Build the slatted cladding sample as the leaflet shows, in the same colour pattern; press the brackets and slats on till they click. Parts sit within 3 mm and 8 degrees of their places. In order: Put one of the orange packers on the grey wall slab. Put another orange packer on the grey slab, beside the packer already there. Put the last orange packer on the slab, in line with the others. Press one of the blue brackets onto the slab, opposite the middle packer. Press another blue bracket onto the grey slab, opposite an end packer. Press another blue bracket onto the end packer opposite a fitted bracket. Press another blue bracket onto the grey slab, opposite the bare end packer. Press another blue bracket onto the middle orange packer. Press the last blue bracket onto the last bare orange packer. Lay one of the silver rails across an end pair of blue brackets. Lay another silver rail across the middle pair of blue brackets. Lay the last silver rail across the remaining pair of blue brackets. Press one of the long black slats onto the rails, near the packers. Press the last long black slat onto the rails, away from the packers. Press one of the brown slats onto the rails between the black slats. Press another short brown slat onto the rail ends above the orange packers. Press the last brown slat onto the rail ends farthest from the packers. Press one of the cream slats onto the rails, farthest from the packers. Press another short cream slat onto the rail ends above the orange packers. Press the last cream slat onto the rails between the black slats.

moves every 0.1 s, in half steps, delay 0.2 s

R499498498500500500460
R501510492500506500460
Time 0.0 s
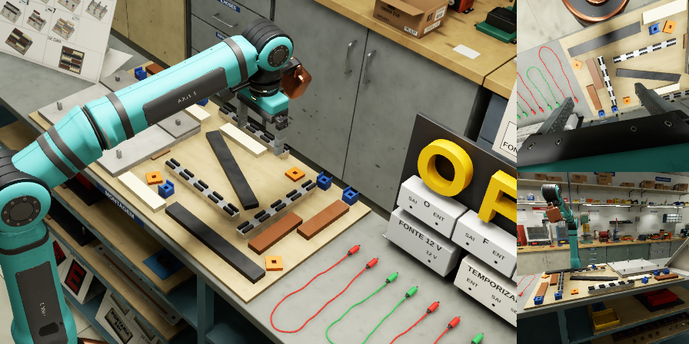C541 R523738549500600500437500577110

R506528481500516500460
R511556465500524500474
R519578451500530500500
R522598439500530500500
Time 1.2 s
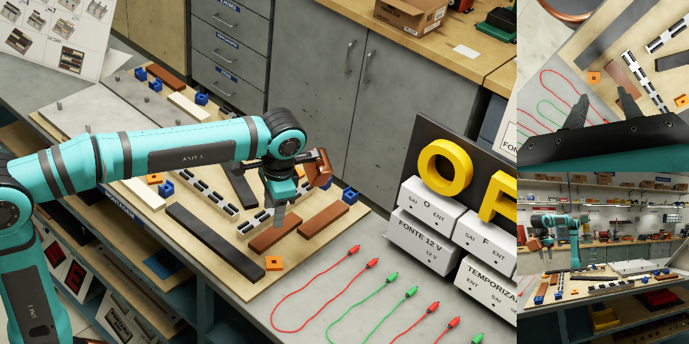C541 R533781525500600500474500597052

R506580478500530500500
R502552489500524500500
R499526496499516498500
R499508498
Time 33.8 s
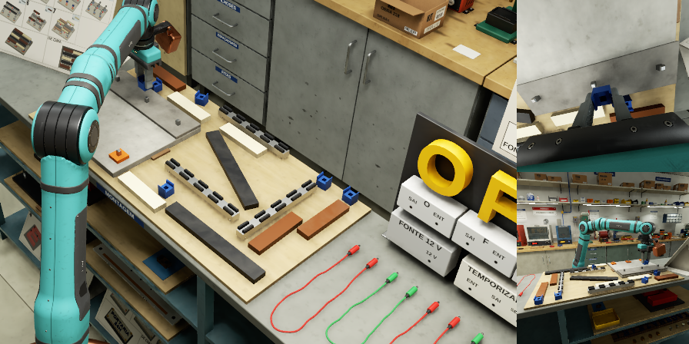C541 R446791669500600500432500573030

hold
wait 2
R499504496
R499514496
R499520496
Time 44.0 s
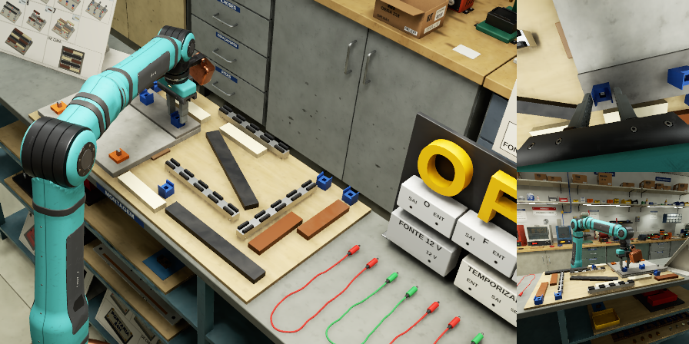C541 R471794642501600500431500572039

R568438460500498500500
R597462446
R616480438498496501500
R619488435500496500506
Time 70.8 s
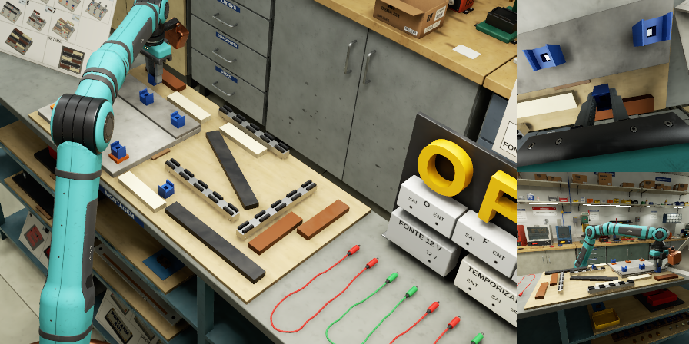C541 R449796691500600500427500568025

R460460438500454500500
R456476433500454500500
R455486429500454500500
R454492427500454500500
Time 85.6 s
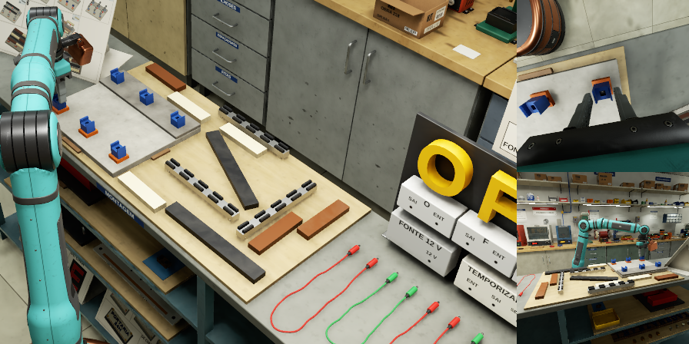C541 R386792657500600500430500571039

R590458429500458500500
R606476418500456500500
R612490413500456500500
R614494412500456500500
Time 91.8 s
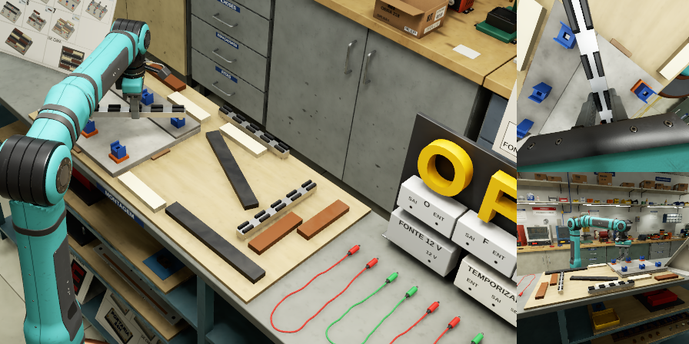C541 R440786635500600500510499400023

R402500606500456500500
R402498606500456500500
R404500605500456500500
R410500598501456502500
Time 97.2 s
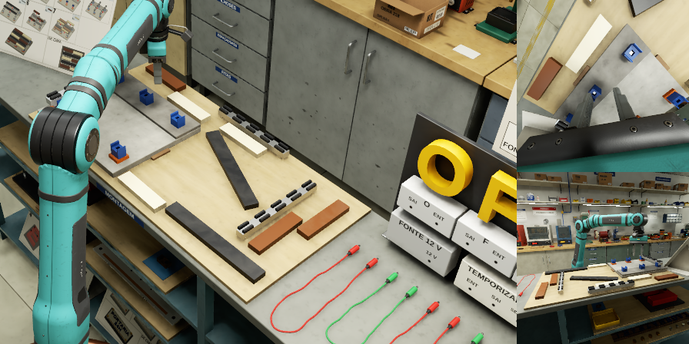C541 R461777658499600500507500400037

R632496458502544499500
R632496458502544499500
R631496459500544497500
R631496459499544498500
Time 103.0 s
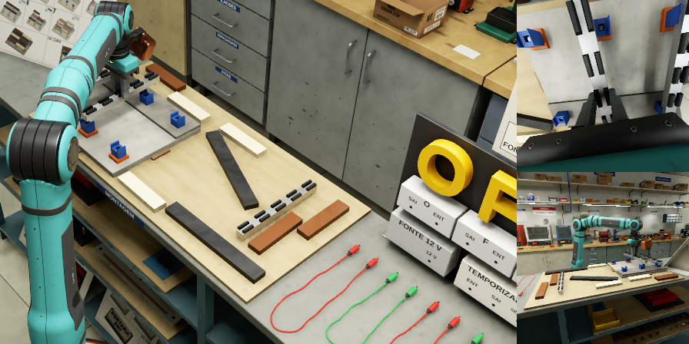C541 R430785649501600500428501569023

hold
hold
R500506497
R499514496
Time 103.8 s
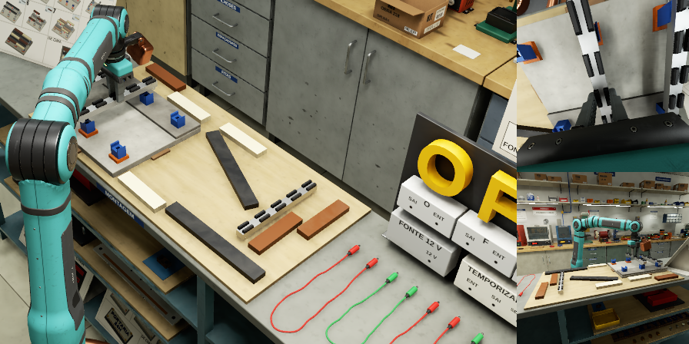C541 R428788649500600500430500572023

R500522497
R499520498
R500514497
hold
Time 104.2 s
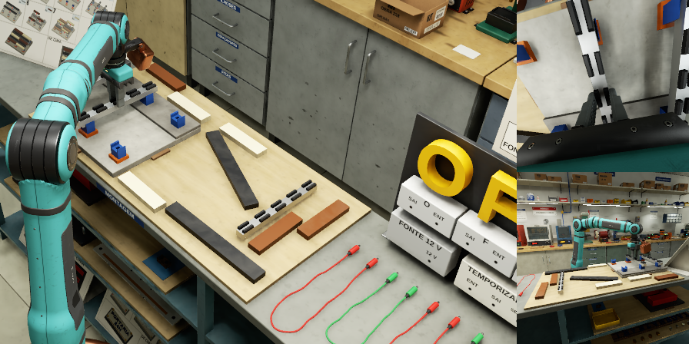C541 R428792649500600500431500572023

hold
hold
R500500497500500500510
R500500497500500500509
hold
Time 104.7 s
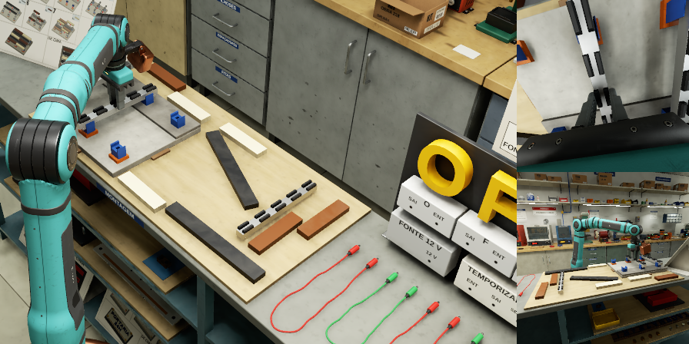C541 R428793649500600500431500572023

hold
R499484496
R500464497
R507440492
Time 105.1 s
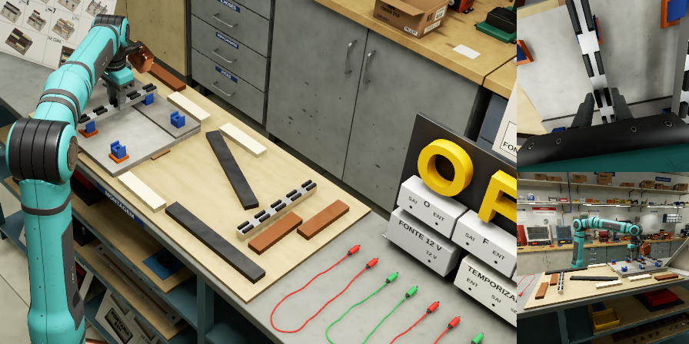C541 R428794649500600500431500572032

R517420485
R540424466
R567444443
R590470424500500500497
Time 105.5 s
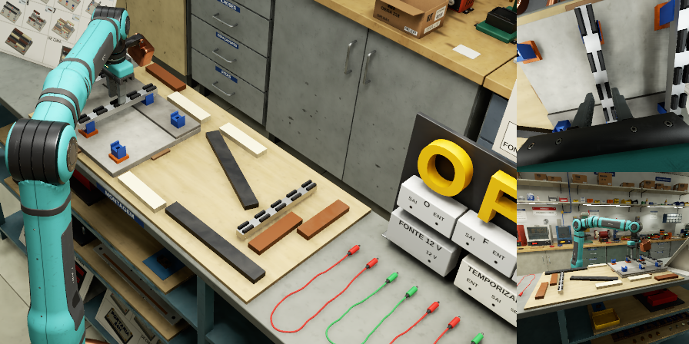C541 R430784648500600500431500572032

R603486414
R607494412
R608496414
R608498414
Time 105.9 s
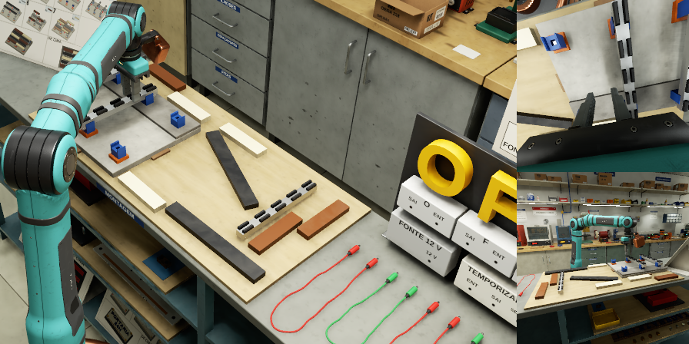C541 R445779637499600500431499572029

R607498412
R607498412
R608498411
R609498412
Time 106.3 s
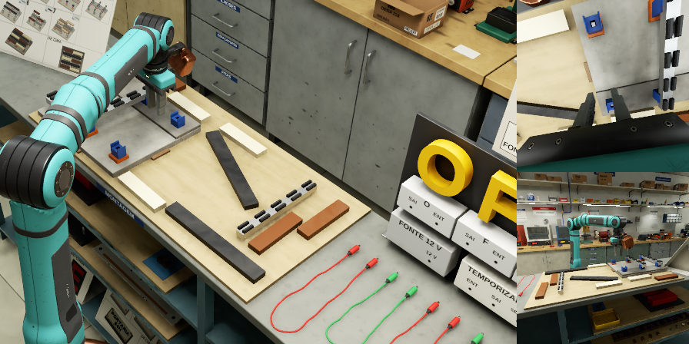C541 R462779623499600500431499572029

R609498412
R609496412
R608496414
R608496414
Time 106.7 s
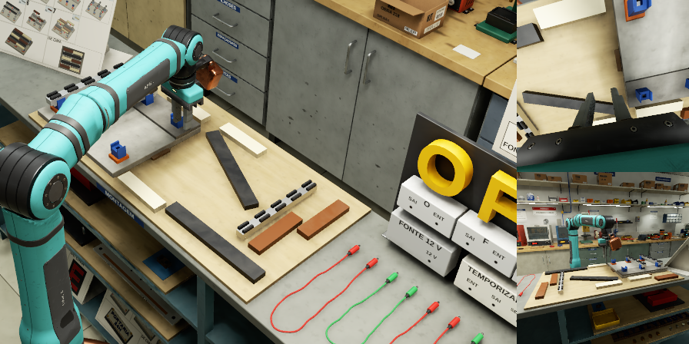C541 R481779609499600501431499572029

R607498412
R608498411
R608498411
R609498412
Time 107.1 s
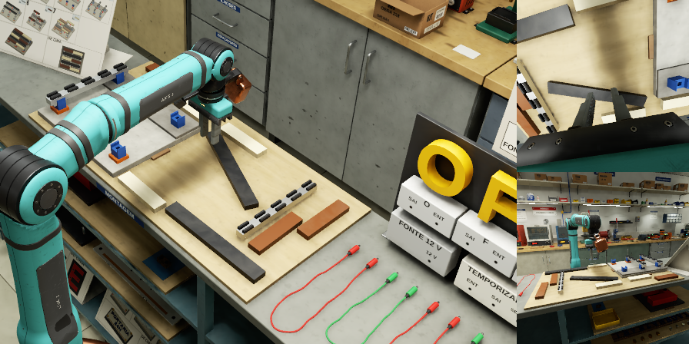C541 R499779595499600501431499572029

R608498414
R608498414
R608498414
R601502418
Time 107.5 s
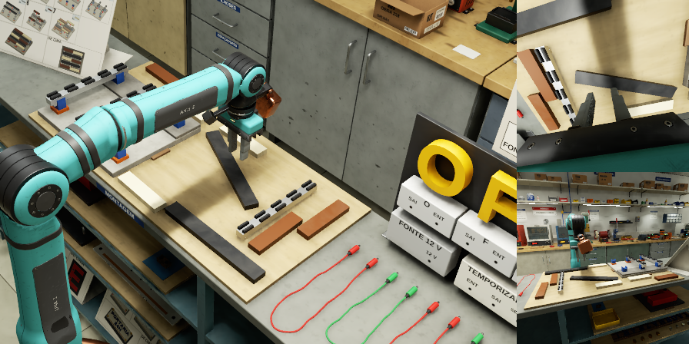C541 R517779580499600501431499572029

R593510427
R573522441
R548534460
R526534478
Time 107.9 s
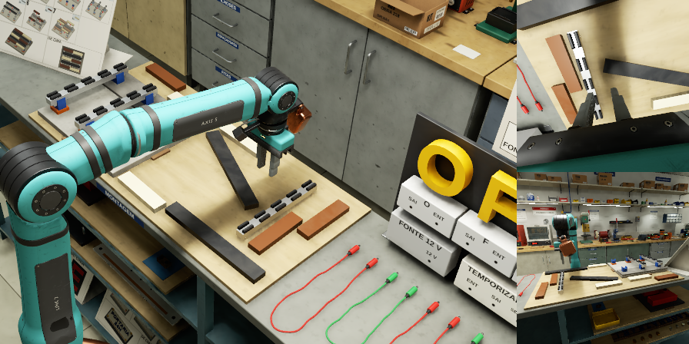C541 R533780567499600501431499572029

hold
hold
R499500498499500498500
hold
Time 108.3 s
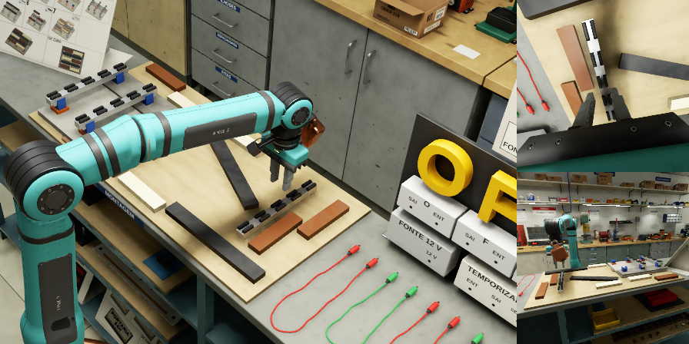C541 R538785564499600500431499572029

hold
hold
hold
R497498500
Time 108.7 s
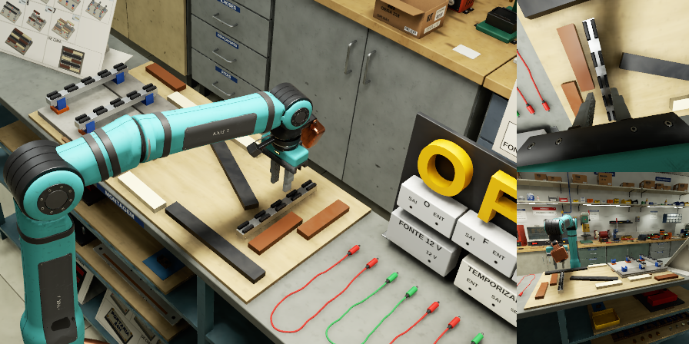C541 R538785563500600500431500572029

R497498502
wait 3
R499516498
R499536498
R499562498
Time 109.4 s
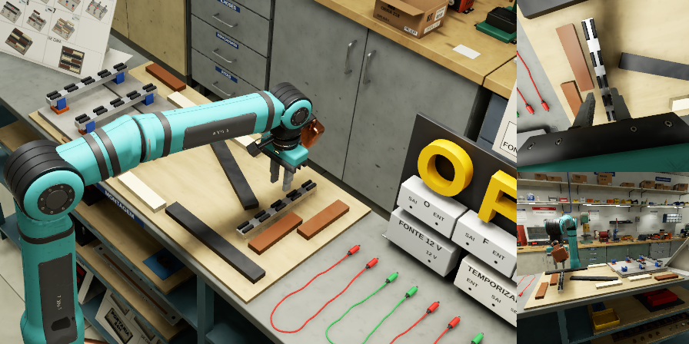C541 R538785564500600500431500572029

R497576500
R497580500
R497574500
R499560498
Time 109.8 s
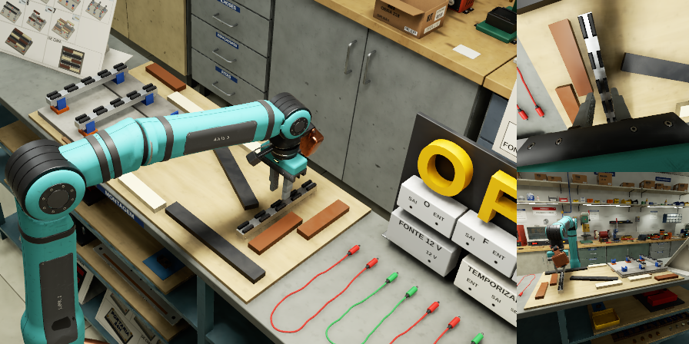C541 R538796564500600500431500572029

R499546498502500499500
R499528498
hold
hold
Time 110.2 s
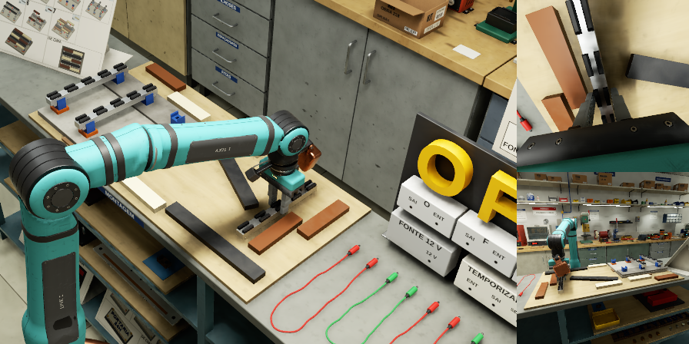C541 R538806564500600500431500572029

R497498500500500500471
hold
hold
hold
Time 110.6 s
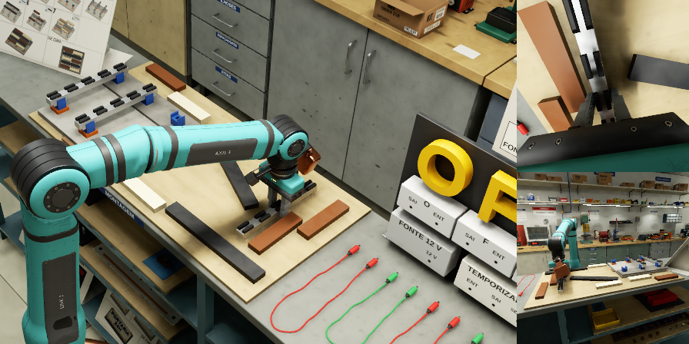C541 R538807564500600500431500572023

R499494498
R496476501
R491452504
R476424515
R457406526
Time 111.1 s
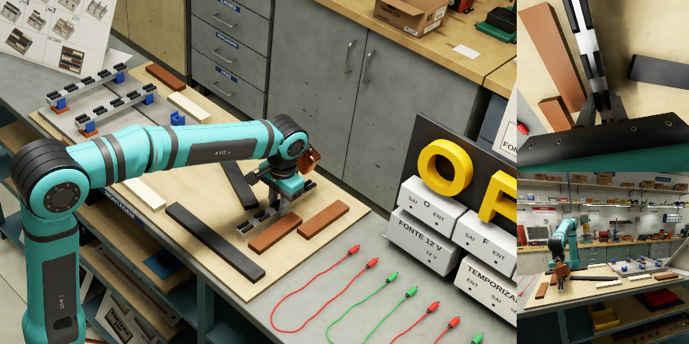C541 R538806564500600500431500572023

R431410545
R410424563
R394448575
R386464581
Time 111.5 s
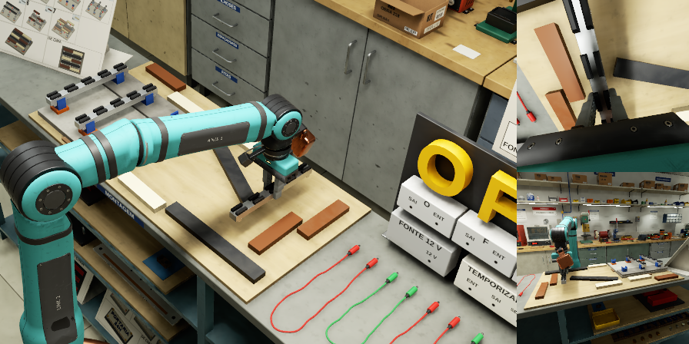C541 R531792569500600500431500572023

R380480583
R378490584
R378496584
R378498584
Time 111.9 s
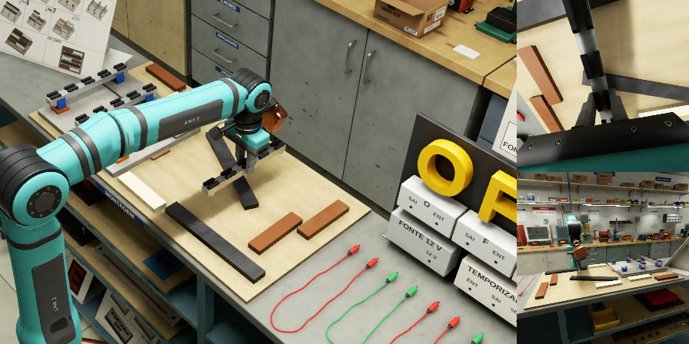C541 R512786582501600500431501572023

R378500584
R378500584
R378500584
R380498583
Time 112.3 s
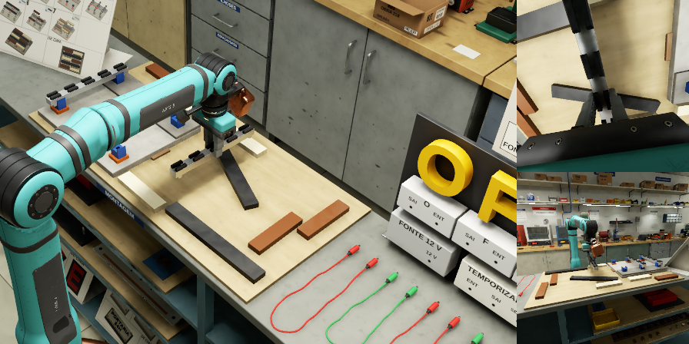C541 R492786596501600500431501572023

R380500583
R381500582
R387502580
R399502572
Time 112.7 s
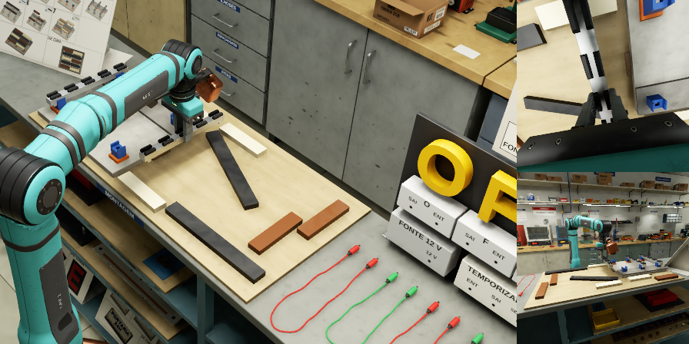C541 R472786610501600500431501572023

R418504557
R438508540
R462506523
hold
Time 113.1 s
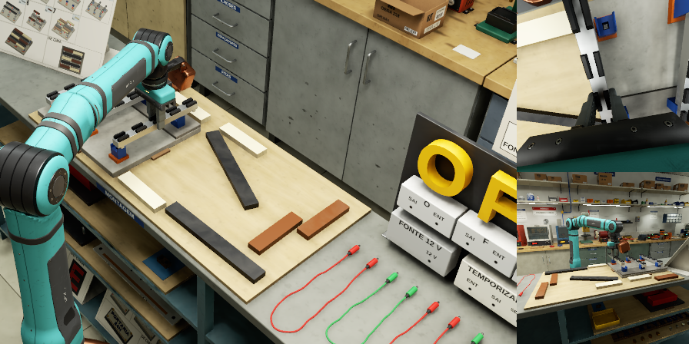C541 R456787622501600500431501572023

R494498502
hold
hold
R500506497
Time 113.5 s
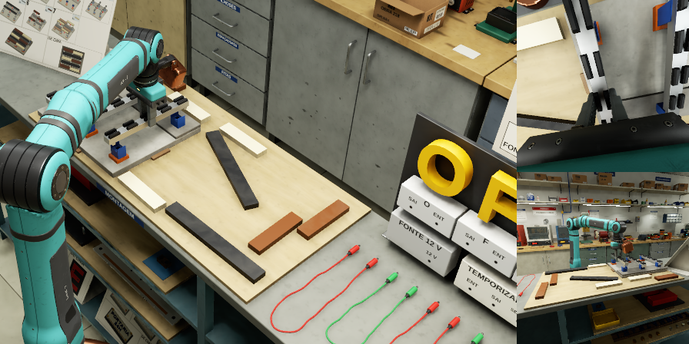C541 R452788624500600500431500572023

R500514497
R500522497
R500522497
R500524497
R500524497
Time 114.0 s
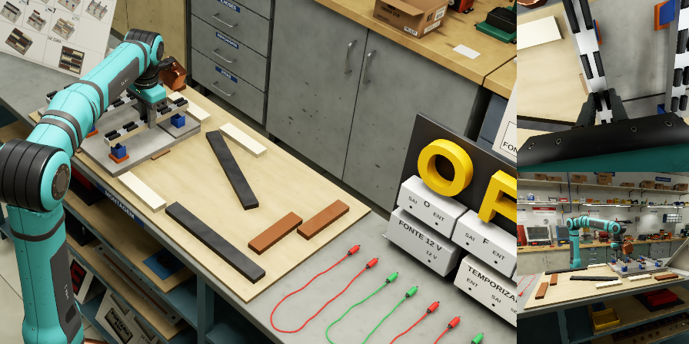C541 R452790624500600500431500572023

R499524498
R499520498
hold
R499504498
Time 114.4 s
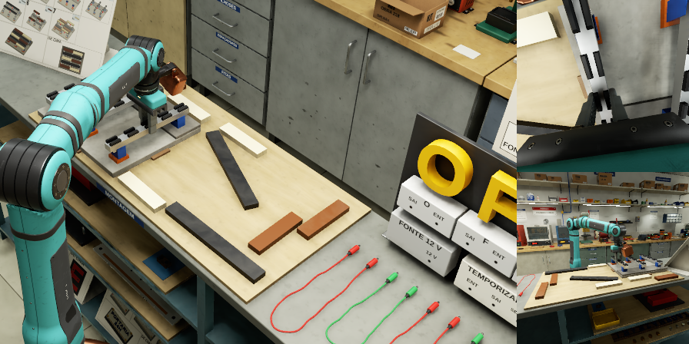C541 R452795624500600500431500572023

hold
hold
R499500498500500500510
R499500498500500500509
hold
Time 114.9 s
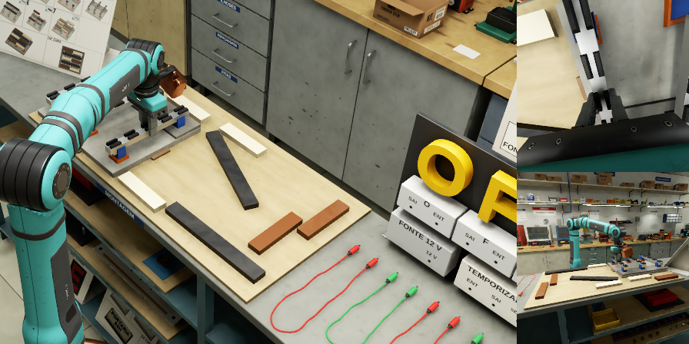C541 R452796624500600500431500572024

hold
R500486497
R500466497
R502442496500496500500
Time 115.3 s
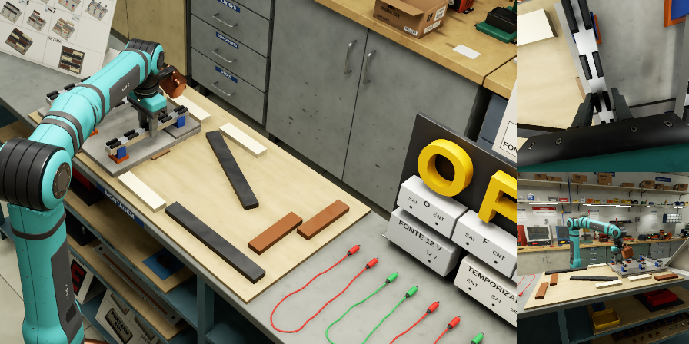C541 R452796625500600500431500572032

R506422495500486500500
R522416489500474500500
R541426482500464500500
R562446472500458500500
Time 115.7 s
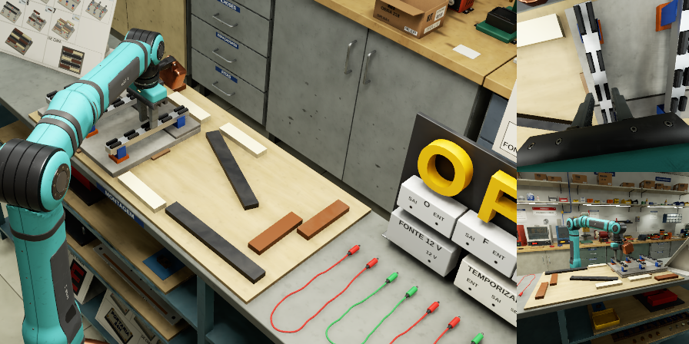C541 R453785624500600500426500567032

R577470466500456500500
R584486463500454500500
R589494462500454500500
R589496462500454500520
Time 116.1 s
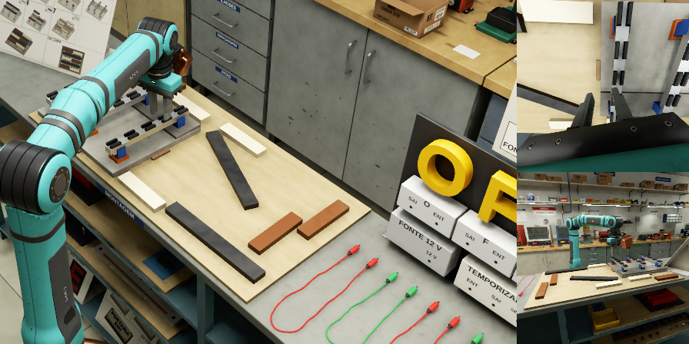C541 R465779620500600500412500547032

R589498462500454500500
R589498462499454498500
R589498462499454498500
R589496462500454497500
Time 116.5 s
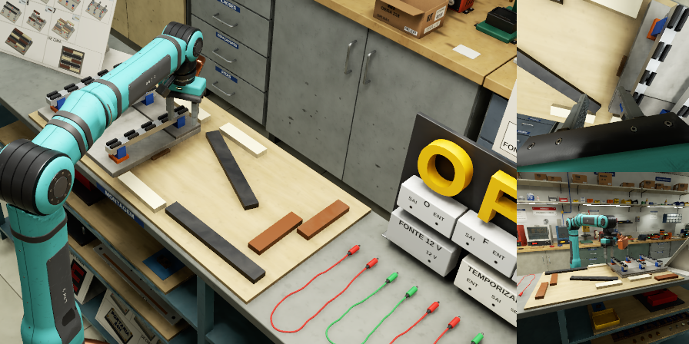C541 R480779614499600500402499522052

R588496465502454499500
R587498463500454500500
R587500463500454500500
R580502467499454498500
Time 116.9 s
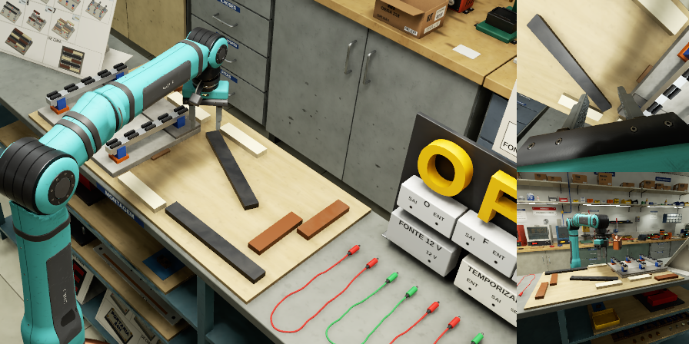C541 R495779608500600500400500495052

R566506472499452498500
R545506480499460498500
R523506488
hold
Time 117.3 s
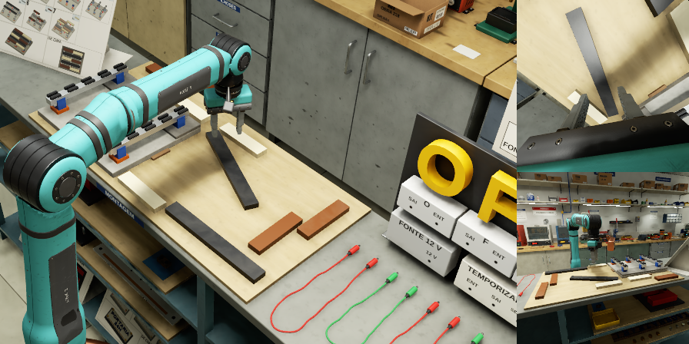C541 R507780604500600500405500468052

hold
hold
R499520498
R500544497
R500578497500498500500
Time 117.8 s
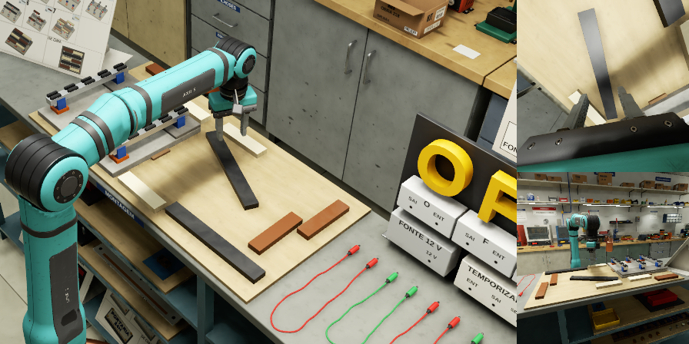C541 R508780603500600500407500464052

R500596497
R499604498
R499598498
R499580498
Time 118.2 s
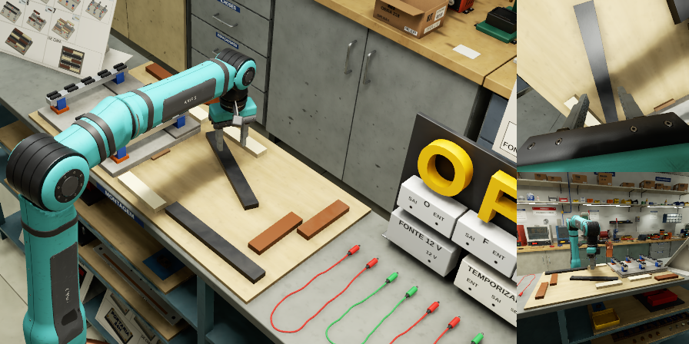C541 R508793603500600499407500464052

R499560498
R499534498
hold
hold
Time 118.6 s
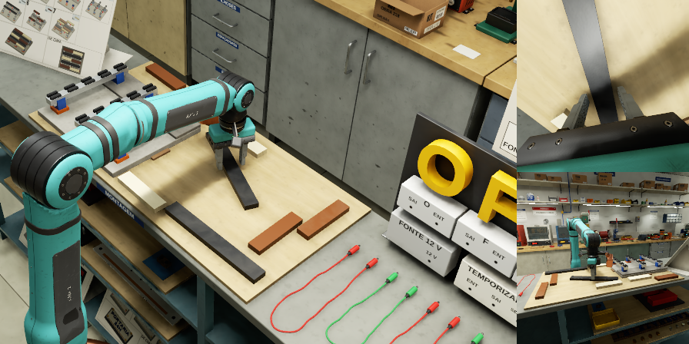C541 R508807603500600499407500464052

R500498497502500499460
R500498497502500499460
R500498497500500500460
R499498498500500500490
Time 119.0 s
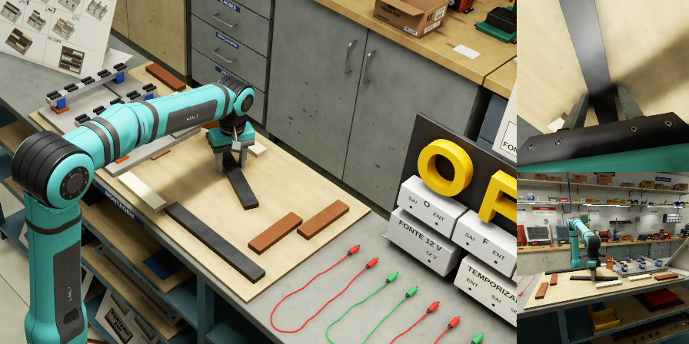C541 R508808603500600500407500464038

R499498498501500502490
R499498498500500500490
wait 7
R500498497
hold
hold
R499476498
R496450498
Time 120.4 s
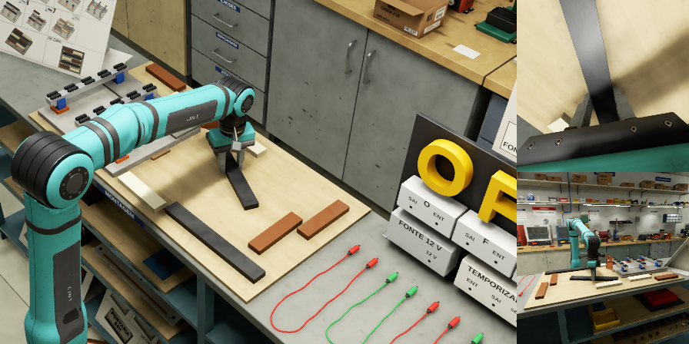C541 R508808603500600500407500464037

R491416501500496500500
R479396505500492500500
R455388516500488500500
R428398528500486500500
